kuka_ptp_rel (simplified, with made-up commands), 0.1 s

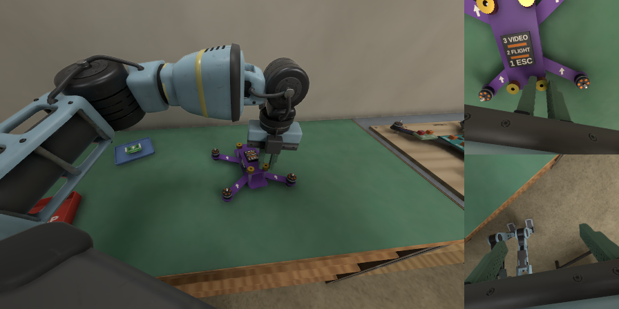R joints 26 121 30 122 128 -90 42, 365 -339 206, 0 0 -100, 0 -100 0, 110. L joints 133 17 -92 90 -79 91 -94, 515 33 78, 0 -1 -100, 22 -98 1, 17. Torso joints 329. Base. Head 19 44. Camera 217 27 383, 68 24 -69, 33 -95 0

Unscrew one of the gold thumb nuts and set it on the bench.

R: PTP_REL {A1 0.57, A2 0.16, A3 0.33, A4 -0.43, A5 0.50, A6 -0.59, A7 -0.15}
L: PTP_REL {A1 1.57, A2 0.08, A3 -0.99, A4 0.17, A5 1.19, A6 -0.80, A7 12.36}
L: GRIP(13.1)
SET_torso({t1 -4.8})
